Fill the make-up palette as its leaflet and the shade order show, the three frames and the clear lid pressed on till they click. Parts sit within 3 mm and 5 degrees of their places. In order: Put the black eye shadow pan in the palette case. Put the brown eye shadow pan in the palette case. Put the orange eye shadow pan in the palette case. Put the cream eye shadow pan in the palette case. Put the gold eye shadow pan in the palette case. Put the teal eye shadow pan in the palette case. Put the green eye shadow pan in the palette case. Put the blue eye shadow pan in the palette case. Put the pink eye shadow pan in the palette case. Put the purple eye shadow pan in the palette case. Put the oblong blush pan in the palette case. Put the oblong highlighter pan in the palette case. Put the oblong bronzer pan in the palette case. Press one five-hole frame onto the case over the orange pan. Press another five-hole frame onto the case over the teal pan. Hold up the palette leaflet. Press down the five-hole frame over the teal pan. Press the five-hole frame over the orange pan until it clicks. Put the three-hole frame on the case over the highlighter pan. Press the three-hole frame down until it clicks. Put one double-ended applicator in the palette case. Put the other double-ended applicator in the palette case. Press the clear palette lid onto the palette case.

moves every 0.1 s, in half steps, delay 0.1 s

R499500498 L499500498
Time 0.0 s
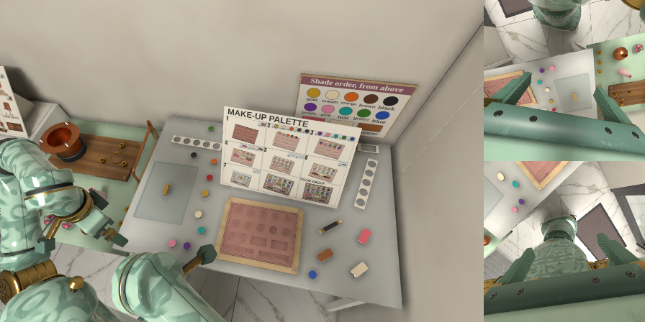C559 R460660266501600500580500441110e508635221 L408666305500600500420500559110e352640342

B501499500
B504498500
B507496499
B511494498
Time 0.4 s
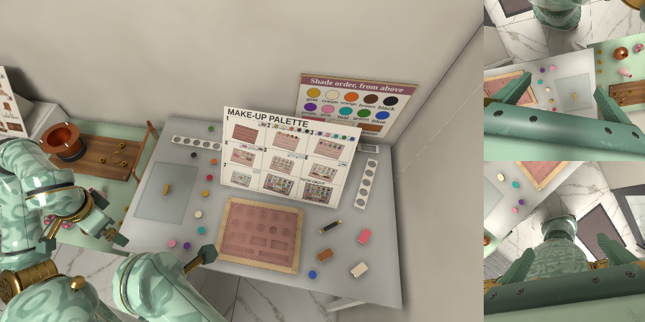C559 R461660267501600501580500441110e509635221 L409666305500600500420500559110e353640342

B515492498
B517490498
B520488498
B522487498
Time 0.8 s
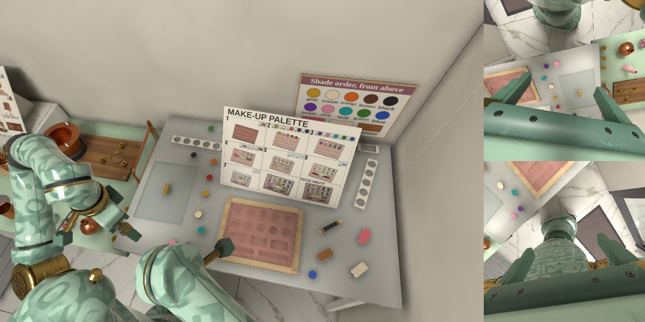C559 R470660270501600500580500440110e517635224 L418666308500600500420500560110e363640346

B524487497
B525486497
B525485497
B525486497
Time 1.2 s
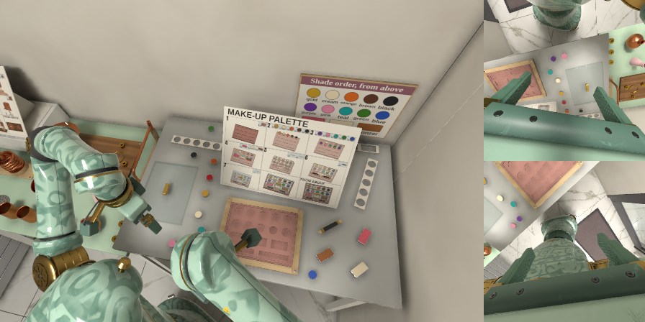C559 R480660274501600500580500439110e526635227 L429667313500600500420500561110e372640350

B524487497
B523487497
B521488498
B519489498
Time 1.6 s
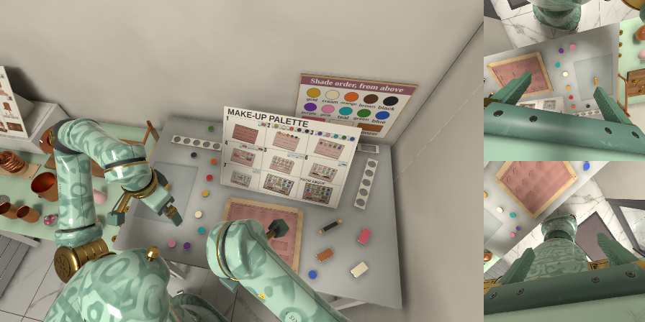C559 R493660278501600500579500439110e539635231 L442667318500600500421500561110e387640356

B515491498
L497498500 B512493498
B509495499
B506497499
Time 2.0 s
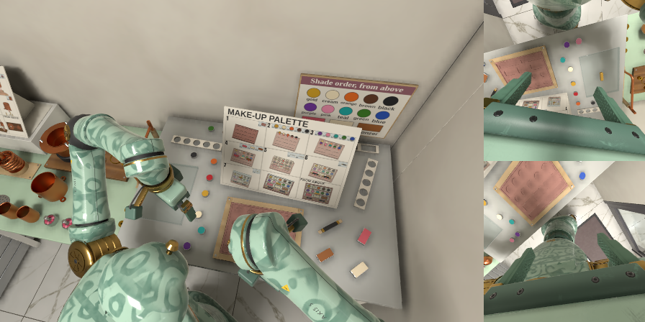C559 R499660280501600500579500438110e545635233 L448666320500600500421500562110e393640359

hold
hold
hold
hold
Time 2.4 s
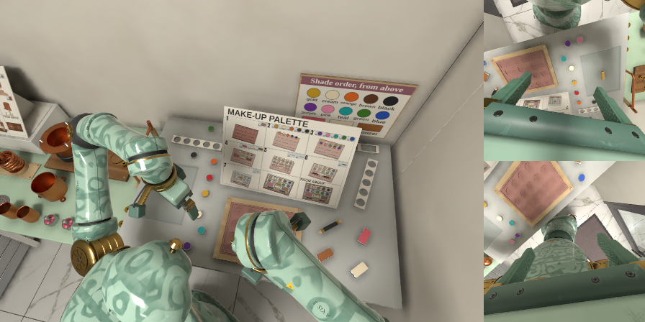C559 R500660280501600500579500438110e546635233 L449666320500600500421500562110e394640359

hold
L497508512500498500460
L495520529500494500460
L491538553500490500460
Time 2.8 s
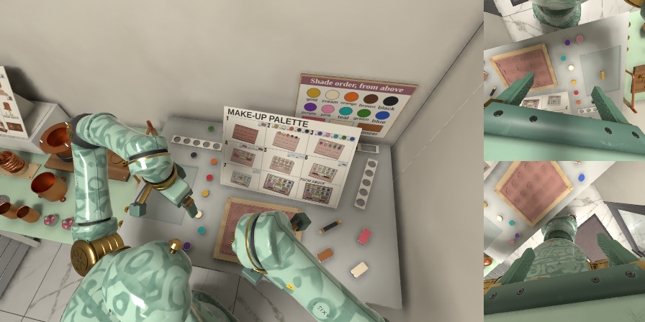C559 R500660280501600500579500438110e546635233 L448669323500600500420500560071e392642360

L489552573500486500469
L489560586500484500500
L487564590500482500500
L487564592502482499500
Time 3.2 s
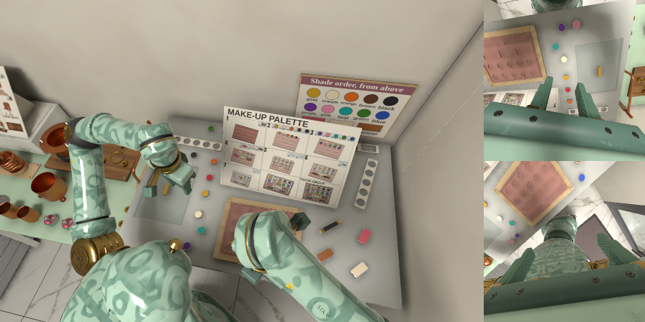C559 R500660280501600500579500438110e546635233 L446680339500600499415500552040e384650364

L486566595502482499500
L488566594503482500500
L488564594503482500500
L488566594502482499500
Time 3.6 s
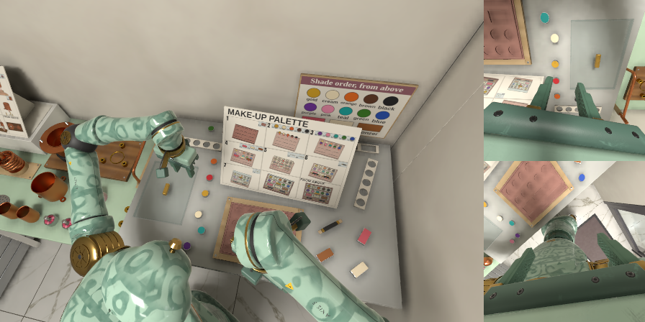C559 R500660280501600500579500438110e546635233 L443696362500600499408500538040e373662367

L486566595502482499500
L487566597503482500500
L486566595503482500500
L488566588502482499500
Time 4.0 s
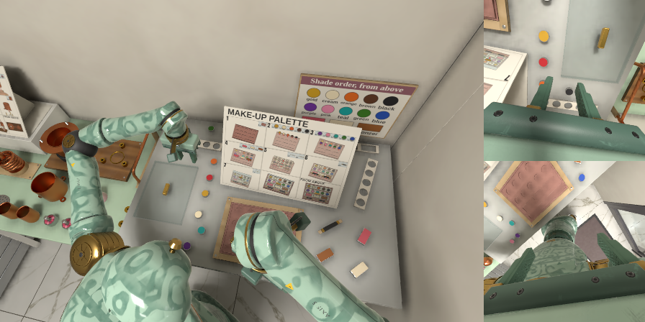C559 R500660280501600500579500438110e546635233 L441709381500600499404500527040e370668368

L489564583502484499500
L491560566503486500500
L495554545503488500500
L499540524502492499500
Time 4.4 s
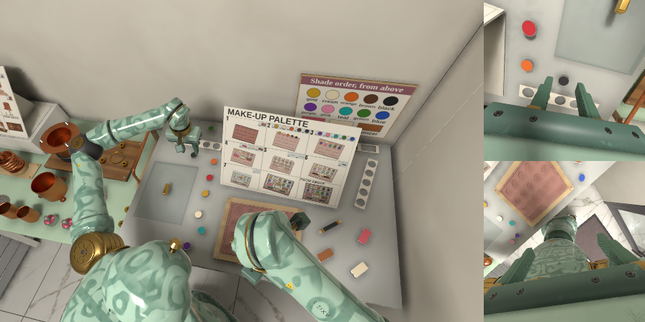C559 R500660280501600500579500438110e546635233 L438724397500600499401500516040e371675369

L500526510502494499500
L500512503
L500504500
hold
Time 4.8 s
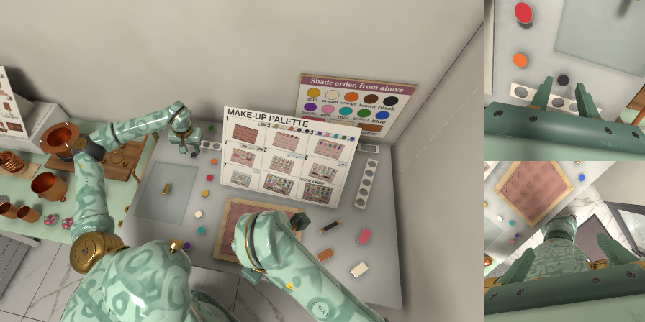C559 R500660280501600500579500438110e546635233 L438729399500600500401500512040e371678370

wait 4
L499496498
hold
hold
hold
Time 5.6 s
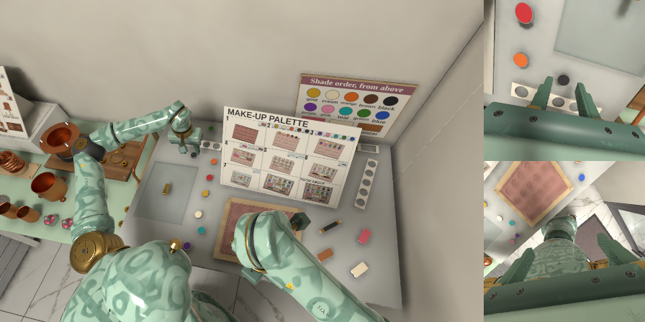C559 R500660280501600500579500438110e546635233 L438728399500600500401500512040e371678370

L501516504
L502532506
L501534504
L501528502
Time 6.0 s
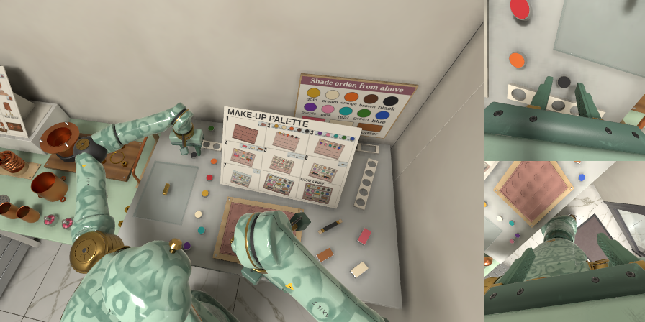C559 R500660280501600500579500438110e546635233 L438733400500600500401500512040e371679370

L500514500
L500504500500500500476
hold
hold
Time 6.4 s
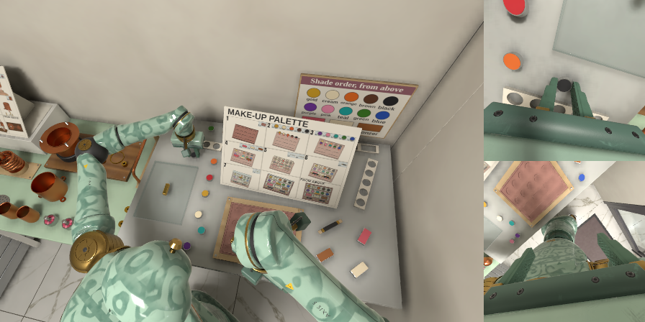C559 R500660280501600500579500438110e546635233 L439736400500600500401500512024e372681370

hold
L499496498
L499482498500500500490
L502464496
L513444482500502500500
L527434460
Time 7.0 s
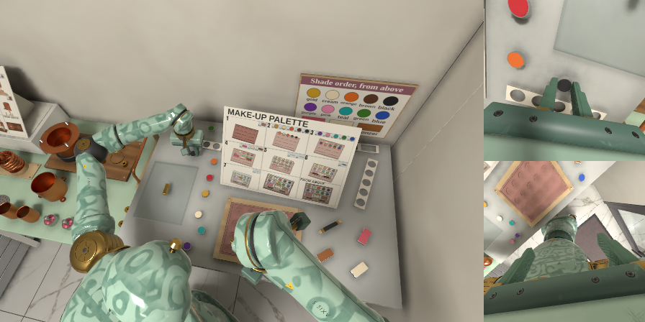C559 R500660280501600500579500438110e546635233 L439732400500600500401500512024e372679370

L546448436500502500500
L559470417500502500500
L566488409
L569496407498502501500
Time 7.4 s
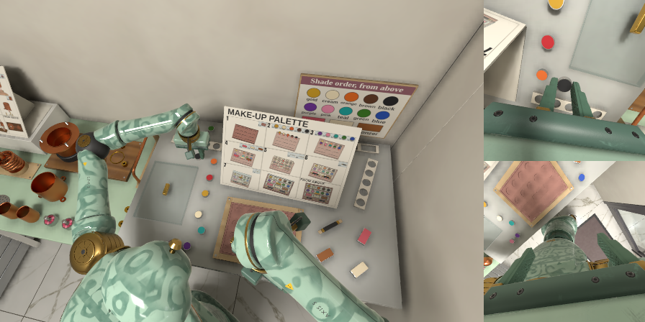C559 R500660280501600500579500438110e546635233 L450721385500600501401500514024e379674372

L569500407
L570500408499502498500
L576498412499504498500
L582500417
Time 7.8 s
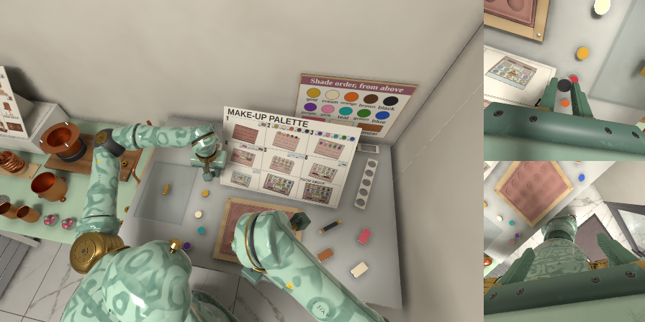C559 R500660280501600500579500438110e546635233 L463721367499600501401499515024e391673373

L590500426499502498500
L596500437
L600500446500502497500e604506474
L607500451500502497500
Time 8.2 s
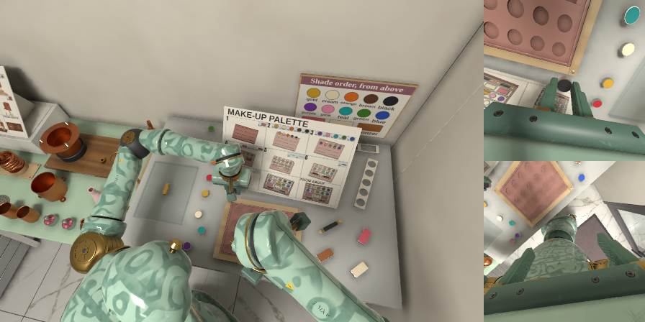C559 R500660280501600500579500438110e546635233 L482721351499600500401499517024e412673370

L606500454500502497500
L608500455500502497500
L603502459500502497500
L597508461500502497500
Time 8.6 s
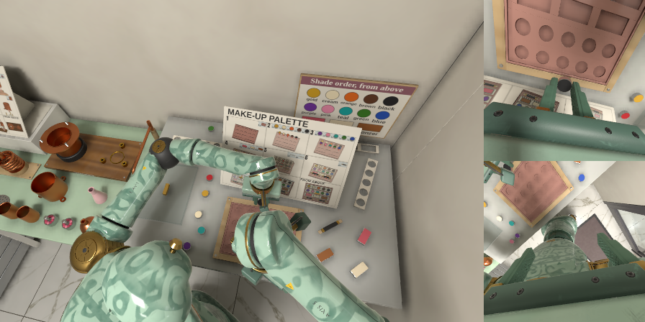C559 R500660280501600500579500438110e546635233 L508721339499600500402499518024e441672357

L578520469500502497500
L557530478
L533530489
L515526496502502499500
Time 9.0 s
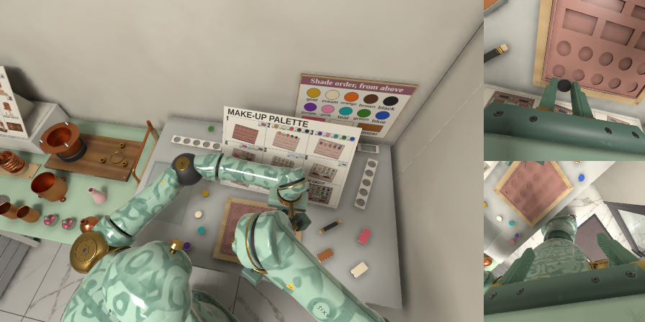C559 R500660280501600500579500438110e546635233 L522725333499600500402499519024e451674348

L504514499
hold
hold
hold
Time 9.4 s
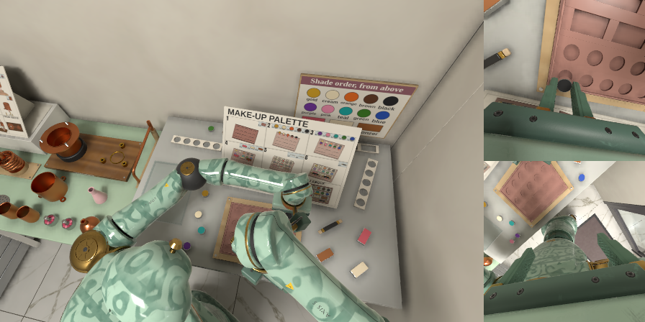C559 R500660280501600500579500438110e546635233 L524729332500600500402500520024e452676346

hold
hold
L498500501
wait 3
L498498494
L497500487
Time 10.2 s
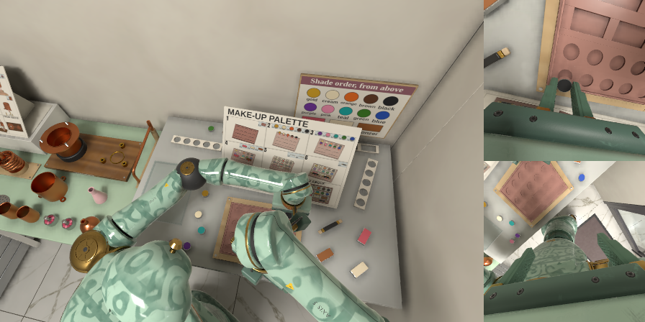C559 R500660280501600500579500438110e546635233 L524729332500600500402500520024e452677346

L497504490
L499510496
L500514500
L500514500
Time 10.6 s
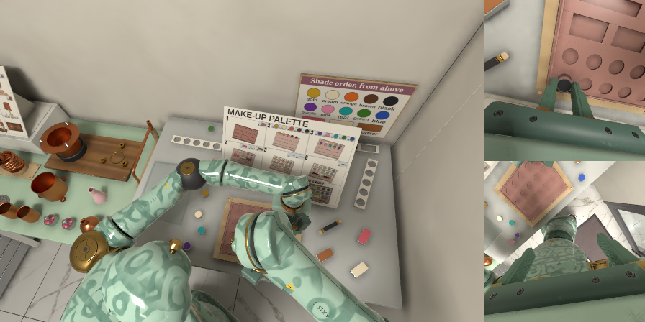C559 R500660280501600500579500438110e546635233 L524731331500600500402500520024e452678347

L499510498
L499506498e501516502
Le498510501
L500502500500500500510
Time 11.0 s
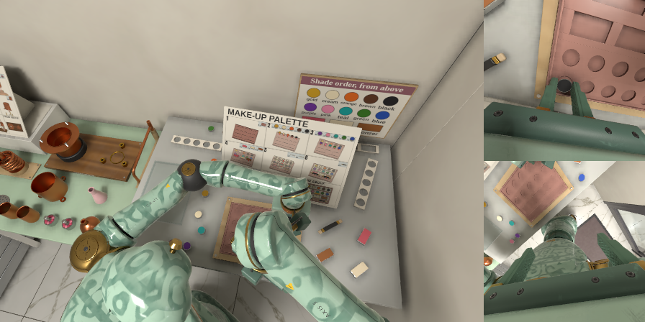C559 R500660280501600500579500438110e546635233 L524733331500600500402500520024e453680347

L500500500500500500505
L499496498
L497480500
L491462505502502499500
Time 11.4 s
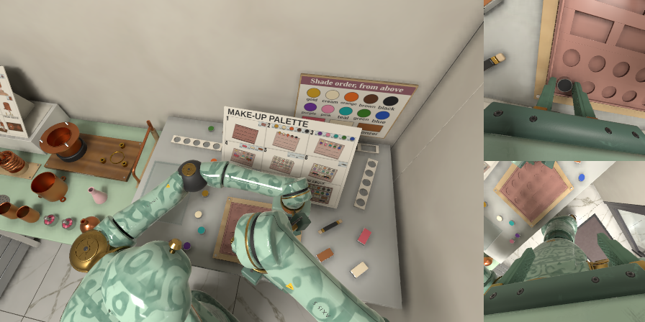C559 R500660280501600500579500438110e546635233 L524733331500600500402500520029e452679347

L465450517506502498500
L435446534510504497511
L410464548513506497500
L395484555512504498500
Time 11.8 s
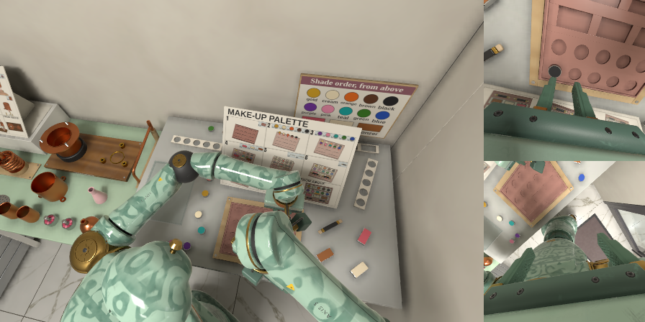C559 R500660280501600500579500438110e546635233 L517723335502600505403501522031e445673353

L390496557512504498500e399494562
L388498558513506500500e393500555
L388498558513506500500
L390498557512504498500
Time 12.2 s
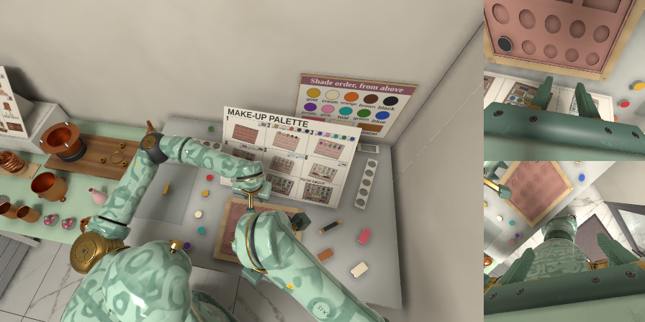C559 R500660280501600500579500438110e546635233 L494721348505599514404501526040e423671367

L388500558513504497500
L389500560513506497500
L397500569512506498500
L407500579512504498500
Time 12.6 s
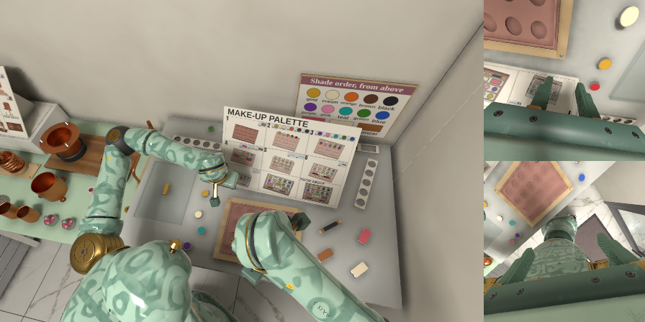C559 R500660280501600500579500438110e546635233 L467721363509597524405501531040e389670372

L429500594513504497500
L452500610513506497500
L472498619513506497500
L487498625515504496500
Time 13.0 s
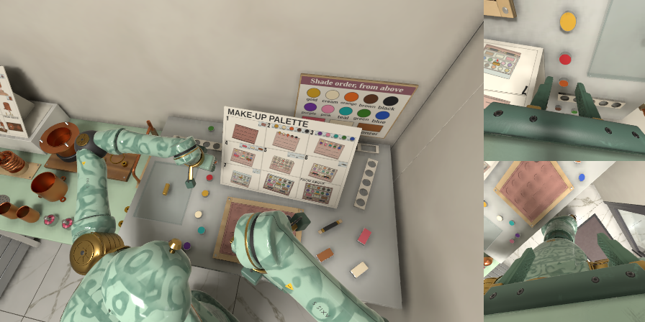C559 R500660280501600500579500438110e546635233 L454721385513594532406501535040e373673370

L496498626515504496500
L504498624515504496500
L529500604513504494500
L555502582513506494500
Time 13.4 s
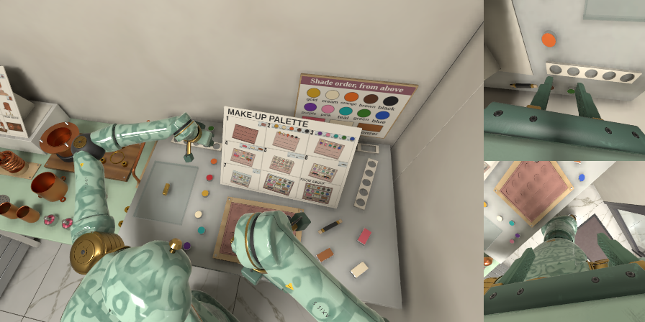C559 R500660280501600500579500438110e546635233 L454721411517590540408500538040e375676371

L562520553512506496500
L553534532512504496500
L533534519
L517526515505502496500
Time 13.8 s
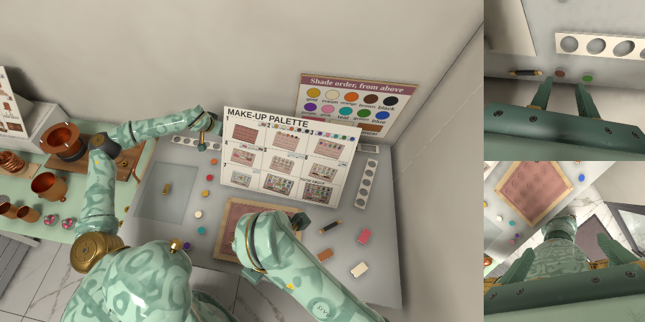C559 R500660280501600500579500438110e546635233 L465725421521587545409500542040e384678373

L506514508
hold
hold
hold
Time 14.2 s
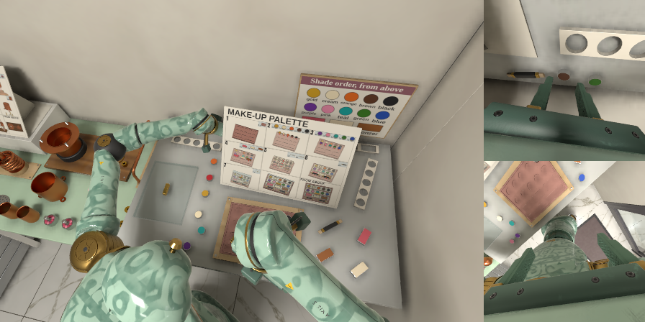C559 R500660280501600500579500438110e546635233 L467729423522585547409500542040e386680373

hold
L505514509
L509528518
L512530518
L508526514
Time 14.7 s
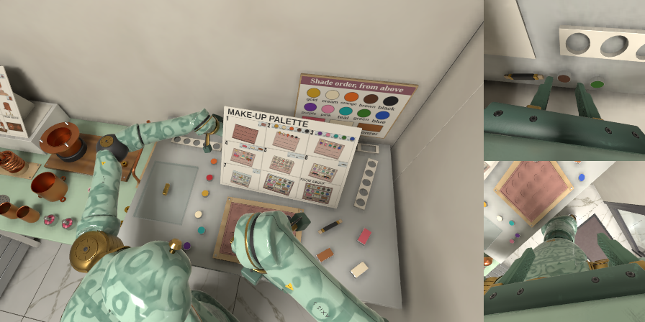C559 R500660280501600500579500438110e546635233 L468732426522585547409500542040e387682374

L503514508
L501502502501500502476
hold
L499498498
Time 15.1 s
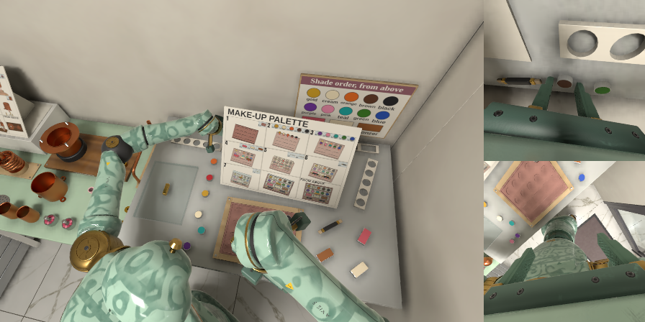C559 R500660280501600500579500438110e546635233 L469736428522585547409500542025e390684374

hold
L499496498
L499482496
L494462492500498500500
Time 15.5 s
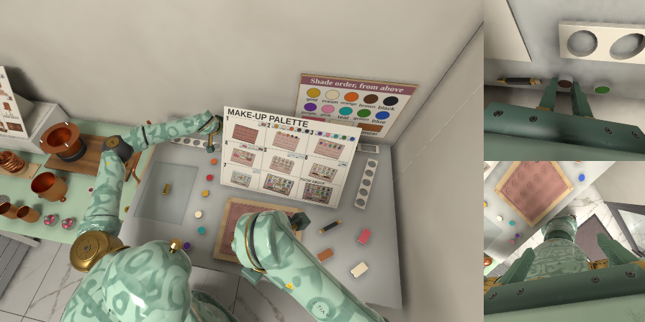C559 R500660280501600500579500438110e546635233 L469735428522585547409500542024e390683374

L477438480499496498490
L457424465500496500500
L437446450500496500500
L430476438500494500500
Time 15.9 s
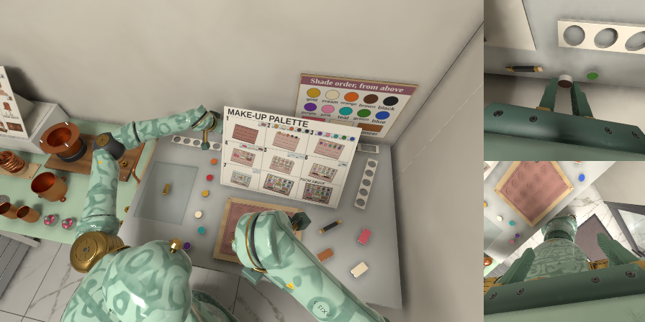C559 R500660280501600500579500438110e546635233 L465723423521585548409500541024e384678373

L452494413498494501500
L479498389498494501500
L494500377498494501500
L499500373498494501500
